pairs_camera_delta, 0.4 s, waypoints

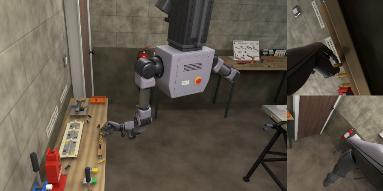R 350 -223 1924, -5 88 46, -46 -43 77, 96, tips 15 -12 123, 26 105 124, 5 106 125, -16 106 122, -40 102 103. L -296 272 1596, -56 45 -70, 79 54 -28, 3, tips 14 -35 124, 22 -60 124, 5 -45 63, -12 -43 55, -28 -40 51. Base. Camera 1892, 5 -88 -46

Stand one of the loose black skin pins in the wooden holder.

L: position x=-1 y=-26 z=-7 rotation rx=+2.9 ry=+0.6 rz=-2.0 grip=+5 thumb thumb_x=+0 thumb_y=+5 thumb_z=+0 index index_x=+0 index_y=-3 index_z=+1 middle middle_x=+0 middle_y=+1 middle_z=+5 ring ring_x=+0 ring_y=+1 ring_z=+5 little little_x=+0 little_y=+1 little_z=+4 | base forward=+0 left=+0 turn_left=+0.0
